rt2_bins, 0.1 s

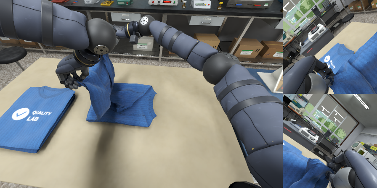R 690 95 251, 17 53 -83, 25 79 55, 0, tips 18 51 119, 24 59 126, 4 55 125, -13 51 122, -28 52 109. L 477 165 243, 5 13 -99, -36 -92 -14, 0, tips 18 -53 118, 22 -63 127, 4 -56 125, -13 -50 122, -28 -52 109. Base. Head -7 49. Camera 128 -9 546, 66 -8 -75, -12 -99 0

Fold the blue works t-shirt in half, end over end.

0 130 134 130 129 128 127 255 128 128 128 128 128 128 128 128 128 128 128 128 128 128 128 130 134 130 128 128 128 255 128 128 128 128 128 128 128 128 128 128 128 128 128 128 128 128 128 128 128 128
